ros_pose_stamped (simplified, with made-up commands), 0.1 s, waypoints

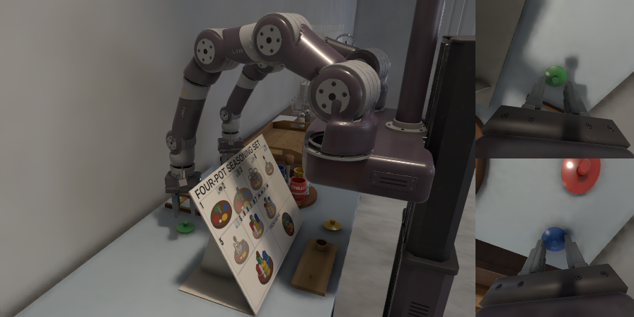R 531 -315 33, -1 0 -100, 80 60 0, 38. L 481 97 61, -1 0 -100, 93 37 0, 38. Base. Camera -21 843 582, 38 -85 -37, -91 -41 1
right_pose: {position: {x: 0.5306, y: -0.3147, z: 0.0334}, orientation: {x: -0.449, y: -0.894, z: 0.000, w: 0.004}}
right_gripper: {position: 0.0385}
left_pose: {position: {x: 0.4812, y: 0.0971, z: 0.0611}, orientation: {x: -0.559, y: -0.829, z: 0.001, w: 0.003}}
left_gripper: {position: 0.0378}
base: {forward: 0.0000, left: 0.0000, turn_left: 0.000}

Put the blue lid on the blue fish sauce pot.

right_pose: {position: {x: 0.5305, y: -0.3144, z: 0.0281}, orientation: {x: -0.449, y: -0.894, z: 0.001, w: 0.002}}
left_pose: {position: {x: 0.4810, y: 0.0972, z: 0.0612}, orientation: {x: -0.559, y: -0.829, z: 0.003, w: 0.001}}
base: {forward: -0.0002, left: 0.0000, turn_left: 0.000}
